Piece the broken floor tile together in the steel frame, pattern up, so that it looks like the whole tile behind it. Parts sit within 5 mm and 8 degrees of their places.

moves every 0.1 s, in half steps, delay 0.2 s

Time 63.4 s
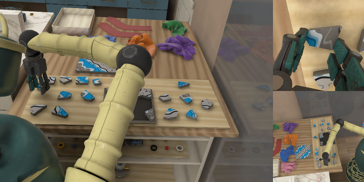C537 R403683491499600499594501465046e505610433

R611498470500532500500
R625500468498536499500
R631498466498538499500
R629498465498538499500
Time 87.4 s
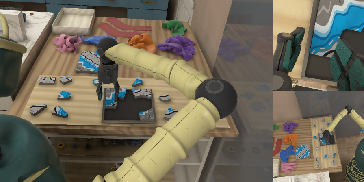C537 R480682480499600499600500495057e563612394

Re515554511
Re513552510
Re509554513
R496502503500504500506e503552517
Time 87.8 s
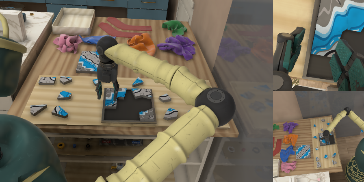C537 R480681480499600499600501495057e566622397

R466498517500520500500e477522535
R428492537501540498500e447490557
R397494549501554498500
R383498556500562500500
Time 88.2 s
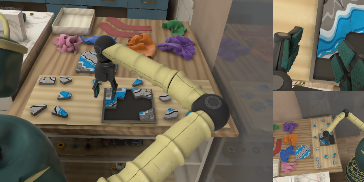C537 R475681483499600499599501484063e565631401

R382500559500566500500
R380500558500568500500
R380502558502568501500
R379502560504566502500
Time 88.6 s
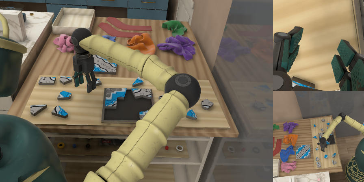C537 R450680496500600498580499440062e545625418

R379500560502566501500
R380500558502566501500
R394506552502558501500
R413512543504550502500
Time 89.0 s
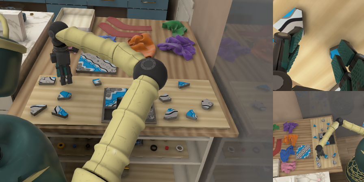C537 R424681509499600498540499408062e519620432

R439518531504536502500
R460520519502522501500
R481514511502510501500
R496506505502504501500
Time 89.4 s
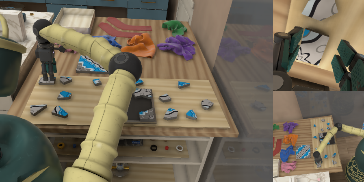C537 R406684518499600499508499400063e498620439

hold
hold
R498512499
R498526499
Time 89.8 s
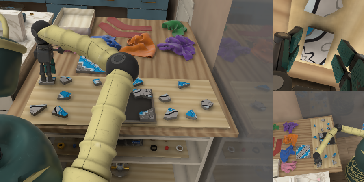C537 R405685519499600500504500400063e496621440

R500526500
R500518500
R500510500
R500504500500500500479
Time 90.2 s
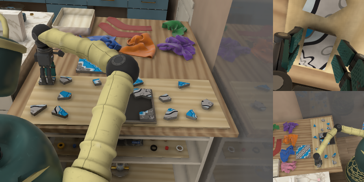C537 R405690519498600500505500400063e496623441

hold
hold
hold
R500496500
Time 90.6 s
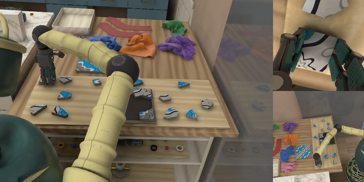C537 R405691519498600500505500400051e496624441

R500478500
R502462496500498500500
R514458489500492500500
R529462480500484500500
